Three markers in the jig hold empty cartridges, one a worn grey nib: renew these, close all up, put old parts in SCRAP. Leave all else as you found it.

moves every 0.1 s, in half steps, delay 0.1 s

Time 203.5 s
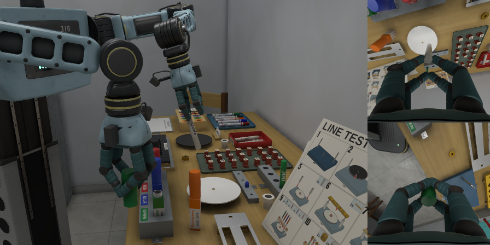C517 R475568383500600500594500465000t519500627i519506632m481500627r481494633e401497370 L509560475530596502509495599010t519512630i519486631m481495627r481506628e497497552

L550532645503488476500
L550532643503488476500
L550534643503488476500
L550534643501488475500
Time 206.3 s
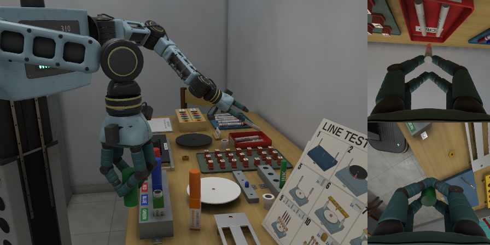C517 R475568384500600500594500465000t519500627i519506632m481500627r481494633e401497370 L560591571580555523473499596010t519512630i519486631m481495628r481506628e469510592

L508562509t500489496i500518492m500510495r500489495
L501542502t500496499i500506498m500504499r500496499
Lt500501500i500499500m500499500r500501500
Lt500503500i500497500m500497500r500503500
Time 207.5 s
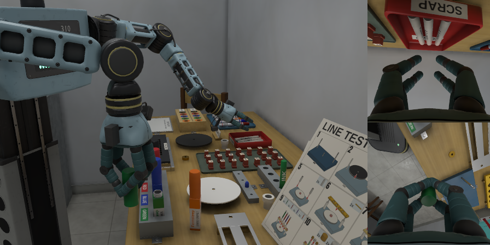C517 R475568383500600500594500465000t519500627i519506632m481500627r481494633e401497370 L561597572582553524472500596026t519521631i519479631m481480631r481520631e473512590

L482406450500508506500
L490418415501514511500
L500442385500520513500
L509466367502524515500
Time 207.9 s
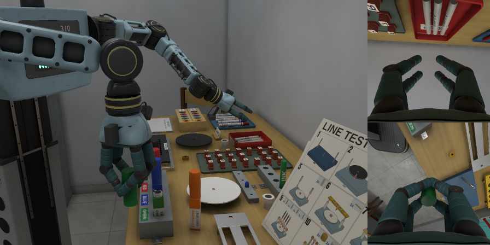C517 R475568384500600500594500465000t519500627i519506632m481500627r481494633e401497370 L559585562580557520477499597026t519521631i519479631m481479631r481520631e468510593

L515480356501526517500
L517486355500528519500
L515486354500528519500
L515486354500528519500e569492433
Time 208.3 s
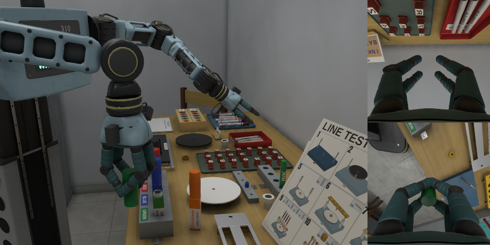C517 R475568383500600500594500465000t519500627i519506632m481500627r481494633e401497370 L562583539576564509491497600026t519521631i519479631m481479631r481520631e477510586

L513488354502528520500e570490423
L515486354502526520500e567488418
L515488354502526520500
L515488354500526519500
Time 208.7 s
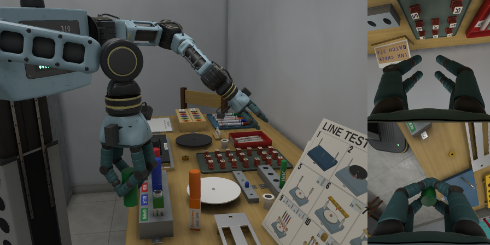C517 R475568383500600500594500465000t519500627i519506632m481500627r481494633e401497370 L565582517570572500506495600026t519521631i519479631m481479631r481520631e487509574

L515488354500528519500
L515486354500528519500
L515488354500528519500
L516488352500526519500
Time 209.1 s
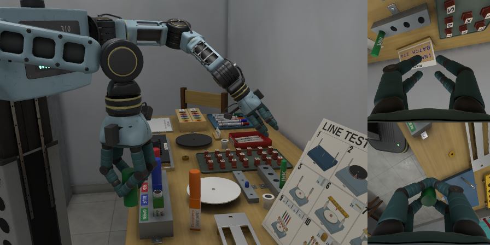C517 R475568383500600500594500465000t519500627i519506632m481500627r481494633e401497370 L568580494561579491520496598026t519521631i519479631m481479631r481521631e495508559

L515488354500526519500
L515488354500526519500e519506368
L515490362499526516500e512512366
L511504390498522514500e505518382
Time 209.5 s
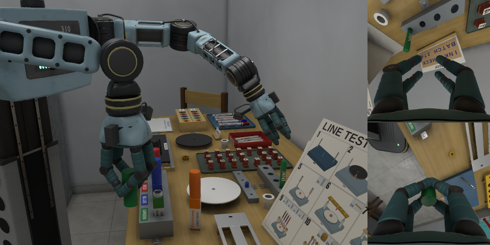C517 R475568383500600500594500465000t519500627i519506632m481500627r481494633e401497370 L571579472551585484534498594026t519521631i519479631m481479631r481521631e499509540

L506520425500514508500
L502522461
hold
L497506497
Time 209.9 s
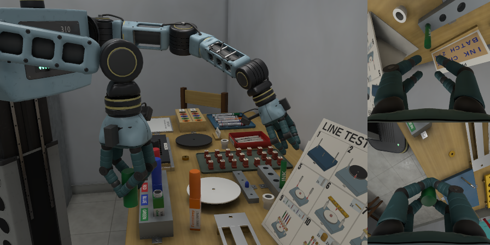C517 R475568383500600500594500465000t519500627i519506632m481500627r481494633e401497369 L572582462546587481540500592026t519521631i519479631m481479631r481521631e499512529

hold
hold
hold
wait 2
L499498504
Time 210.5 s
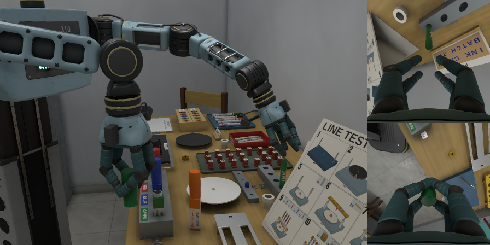C517 R475568383500600500594500465000t519500627i519506632m481500627r481494633e401497369 L572582462546586480540500592026t519521631i519479631m481479631r481521631e499512529

L498498506
hold
hold
hold
hold
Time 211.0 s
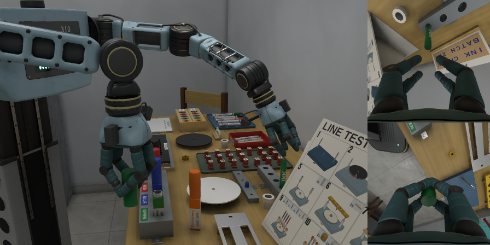C517 R475568383500600500594500465000t519500627i519506632m481500627r481494633e401497369 L572582462546586480540500592026t519521631i519479631m481479631r481521631e499512530

L498516499
L499536498
L499550496
L499552498
L498538499
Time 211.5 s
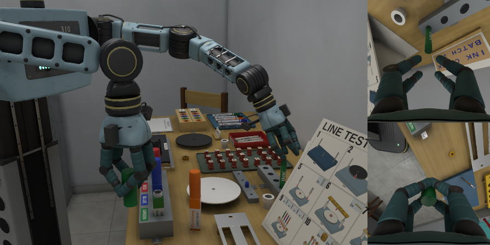C517 R475568383500600500594500465000t519500627i519506632m481500627r481494633e401497369 L572588461546586480540499592026t519521631i519479631m481479631r481521631e498516527

hold
hold
Lt500495500i500505500m500504500r500496500
Lt500491500
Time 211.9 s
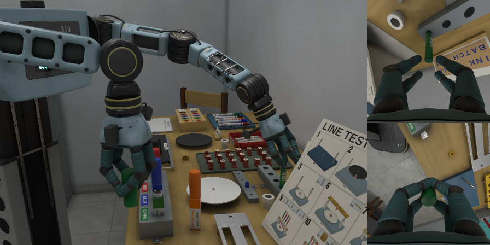C517 R475568383500600500594500465000t519500627i519506632m481500627r481494633e401497369 L572591461546586480540500592026t519521631i519479631m481479631r481520631e498517526

Lt500496500m500504500r500496500
Lt500496500i500505500m500504500r500496500
Lt500497500i500505500m500504500r500496500
Lm500504500r500496500
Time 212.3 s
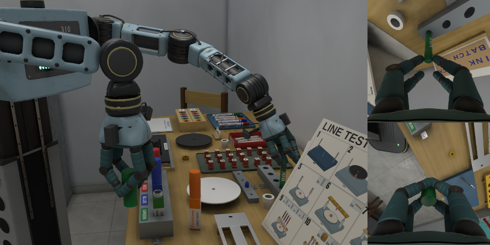C517 R475568383500600500594500465000t519500627i519506632m481500627r481494633e401497369 L572591461546586480540499592014t519515631i519484631m481484631r481516631e498517526

Lt500498499i500503499m500502499r500497499
Lt500494497i500511495m500509496r500491496
Lt500489495i500519491m500516493r500484493
Lt500487494i500522489m500518491r500482491
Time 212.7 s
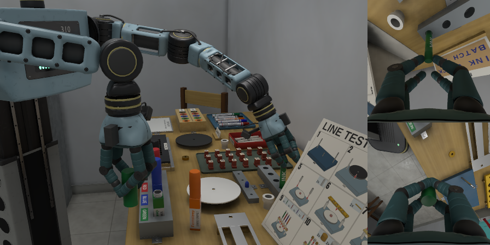C517 R475568383500600500594500465000t519500627i519506632m481500627r481494633e401497369 L572591461546586480540499592011t519513630i519486631m481490629r481510629e498517526

Lt500486494i500522490m500514493r500486493
Lt500486494i500522490
Lt500486494i500522489m500513493r500487493
Li500523489
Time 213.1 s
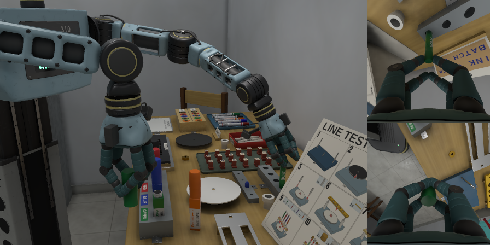C517 R475568383500600500594500465000t519500627i519506632m481500627r481494633e401497369 L572591461546586480540500592009t519512630i519487630m481494627r481505627e498517526

L498494501t500485494
L498476501
L496454501
L492426500500502500500
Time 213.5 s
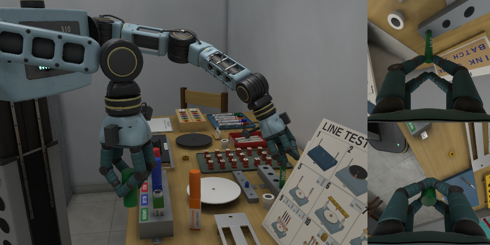C517 R475568383500600500594500465000t519500627i519506632m481500627r481494633e401497369 L572589461546586480540500592009t519512630i519487631m481494627r481505627e498516527

L482408497500504500500
L458402487500510500500e506444535
L432406475500514500500
L406416465500520500500
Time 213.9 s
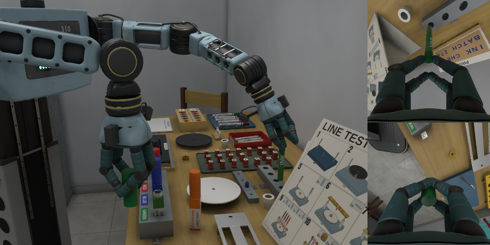C517 R475568383500600500594500465000t519500627i519506632m481500627r481494633e401497369 L568575459546586479543500590009t519512630i519487631m481494627r481505627e499508532

L390428456499522502500
L381434451499524502500
L377440450499526502500
L375444449500526500500e498464501
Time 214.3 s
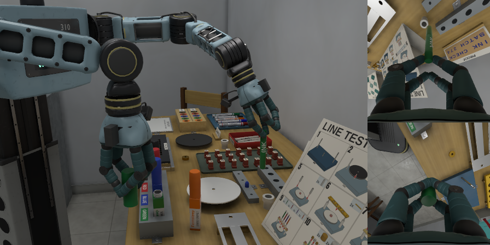C517 R475568383500600500594500465000t519500627i519506632m481500627r481494633e401496370 L551565452543586473553500585009t519512630i519487631m481494627r481505627e499502537

L373450451502528501500
L372454448502528501500
L370458448501528502500
L368464447499528502500
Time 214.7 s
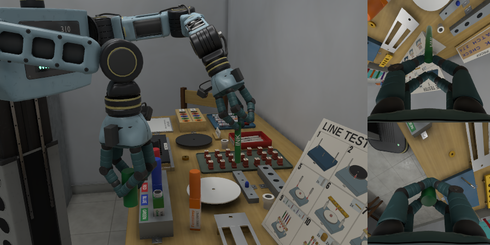C517 R475568383500600500594500465000t519500627i519506632m481500627r481494633e401497370 L532557444539586468565499576009t519512630i519487631m481494627r481505627e499497537

L368468447499528502500
L366474446499528502500
L366480446499528502500e494484450
L366496446500524500500e493488441
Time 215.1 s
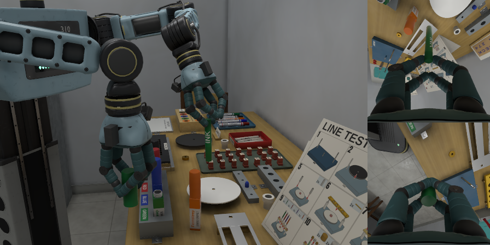C517 R475568383500600500594500465000t519500627i519506632m481500627r481494633e401497370 L512553435533586462575500566009t519512630i519487631m481494627r481505627e498495532

L370514448500518500500e490494430
L373534451500512500500
L384548454
L410556466
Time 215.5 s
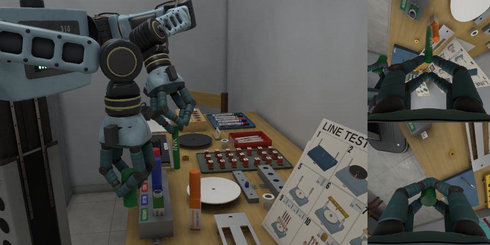C517 R475568383500600500594500465000t519500627i519506632m481500627r481494633e401497370 L492556427531586460580499560009t519512630i519487631m481494627r481505627e497494521

L439554479
L467538492
hold
L495508503
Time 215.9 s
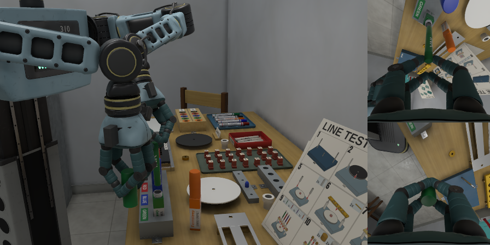C517 R475568383500600500594500465000t519500627i519506632m481500627r481494633e401497370 L485563424530586460580499559009t519512630i519487631m481494627r481505627e496498515

hold
hold
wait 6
L502508501
L502518499
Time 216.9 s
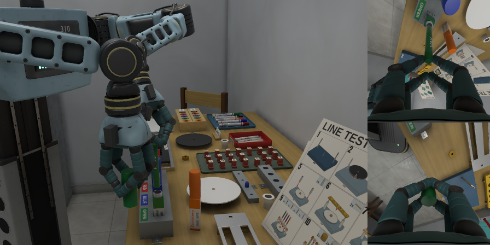C517 R475568383500600500594500465000t519500627i519506632m481500627r481494633e401497370 L485564424530586460581500559009t519512630i519487631m481494627r481505627e496498515

L502526499
L500528500
L499520502
hold
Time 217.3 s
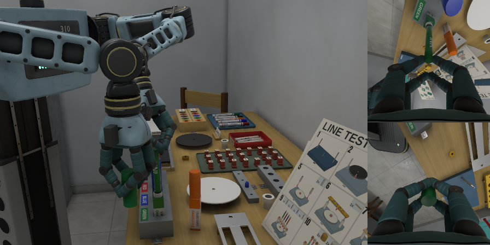C517 R475568383500600500594500465000t519500627i519506632m481500627r481494633e401497370 L485568423530587460581500559009t519512630i519487631m481494627r481505627e496500514

hold
hold
hold
L499516504
L499536504
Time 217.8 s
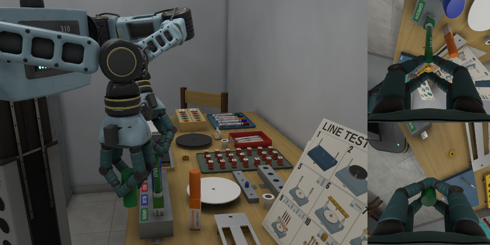C517 R475568383500600500594500465000t519500627i519506632m481500627r481494633e401497370 L485569423530586460581500559009t519512630i519487631m481494627r481505627e496501514

L499562504e499528491
L498580506e498536487
L500588506
L498586506
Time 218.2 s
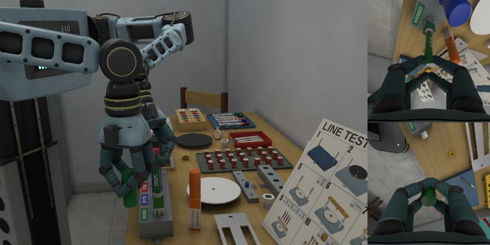C517 R475568383500600500594500465000t519500627i519506632m481500627r481494633e401497370 L485578424530587460580499559009t519512630i519487631m481494627r481505627e495506513

L498572506
L498554506
L499532504
L499516504
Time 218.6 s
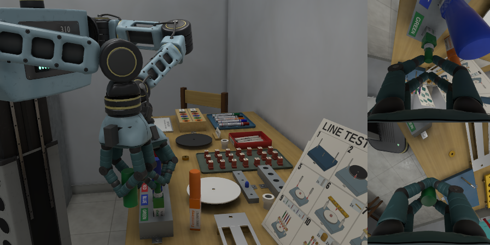C517 R475568383500600500594500465000t519500627i519506632m481500627r481494633e401497370 L486589424530586460581499559009t519512630i519487631m481494627r481505627e495511511

hold
Lt500486494i500524488
hold
hold
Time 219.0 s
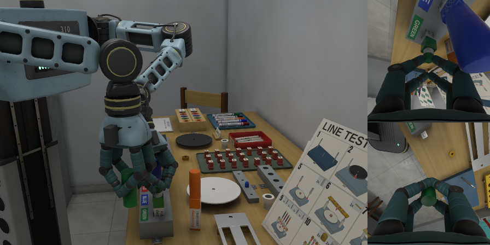C517 R475568383500600500594500465000t519500627i519506632m481500627r481494633e401497370 L485590424530586460581500559011t519513630i519486631m481494628r481506628e495512511

Lt500493497i500513495m500507497r500493497
Lt500499500i500499500m500501500r500501500
Lt500502500i500498500m500498500r500502500
Lt500504500i500496500m500496500r500504500
Lt500507500i500495500m500492501r500507501
Lt500507500i500495500m500490502r500509502
Lt500504501m500491503r500509503
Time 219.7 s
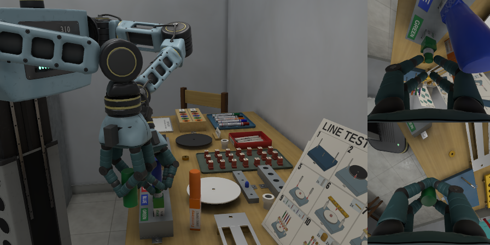C517 R475568383500600500594500465000t519500627i519506632m481500627r481494633e401497370 L485590424530586460581500559022t519519631i519481631m481487628r481512629e495512511

Lm500493502r500507502
L499488502r500505502
L499468502m500497501
R501498511500496500500 L499436504
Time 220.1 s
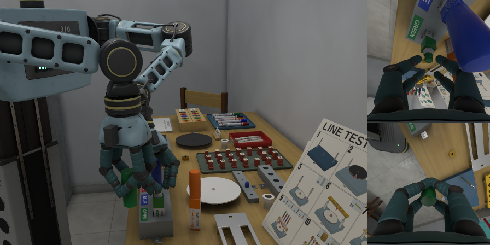C517 R475568383500600500594500465000t519500627i519506632m481500627r481494633e401497370 L486589424530586460581499559025t519521631i519479631m481481630r481519631e495511512

R503498524500490500500 L501404504
R506498548500478500500 L518396518t500506500i500495500m500494500r500507500e511440533
R510498570500468500500 L544410541m500494500
R514498586501460498500 L572436566
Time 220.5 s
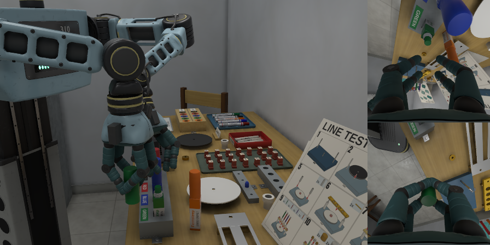C517 R476568388500600500596500474000t519500627i519506632m481500627r481494633e403497370 L488575426530586460581499559032t519524631i519476631m481477631r481524631e496503516

R516498597500454500500 L592460582
R517498601500452500500e546494527 L602476590r500501500
R516498603500450500500 L606484591
R517498601500450500500 L605486593
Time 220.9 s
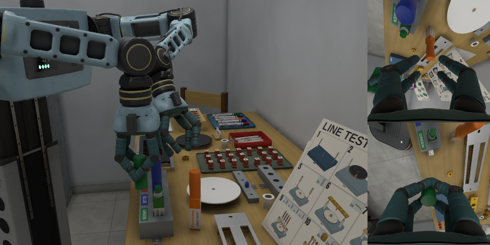C517 R479568403500600500600500498000t519500627i519506632m481500627r481494633e410496374 L502570438530586459581500559036t519526631i519474631m481474631r481526631e499500533

R515498601501450498500 L604488590e495490599
R515500601501452498500 L592488582
R515504601500452500500 L576490567
R513518588502458501500 L552494547
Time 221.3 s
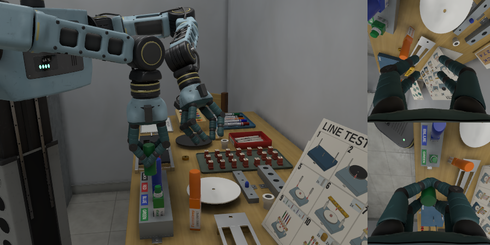C517 R482568418500600500597500524000t519500627i519506632m481500627r481494633e417496380 L517568451530586459581500559036t519526631i519474631m481474631r481526631e498499547

R510544564502468501500
R505562539502480499500
R500568519 L501498502
R498554506501496498500
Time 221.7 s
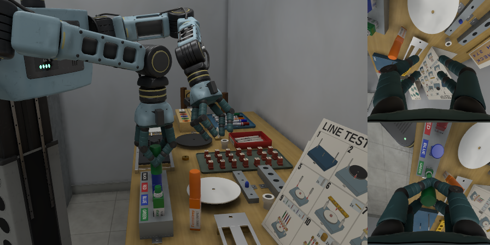C517 R483576427500600500593500538000t519500627i519506632m481500627r481494633e423500384 L521568455530586459581500559036t519526631i519474631m481474631r481526631e497499550

R498534501
hold
hold
hold
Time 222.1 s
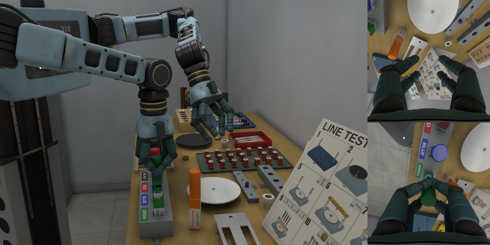C517 R483580427500600500592500538000t519500627i519506632m481500627r481494633e423503384 L521568455530586460581500559036t519526631i519474631m481474631r481526631e497499550

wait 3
R496498499 L496498499
R495498496
hold
L496500499
hold
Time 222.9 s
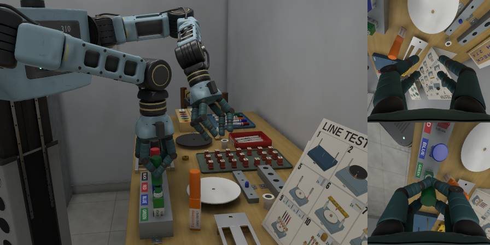C517 R483580427500600500592500538000t519500627i519506632m481500627r481494633e423503384 L521568454530586460581500559036t519526631i519474631m481474631r481526631e497499550

hold
hold
R499512502
R501524502499500502500
R501532502
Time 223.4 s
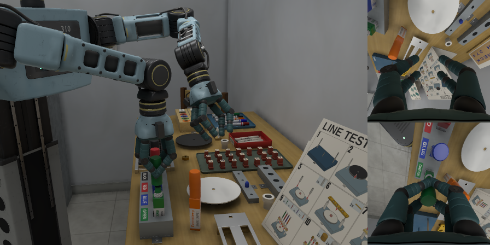C517 R483581427500600500592500538000t519500627i519506632m481500627r481494633e423503384 L521568454530586460581500559036t519526631i519474631m481474631r481526631e497499550

R499532502 L498498499
R498530501
R498524499
hold
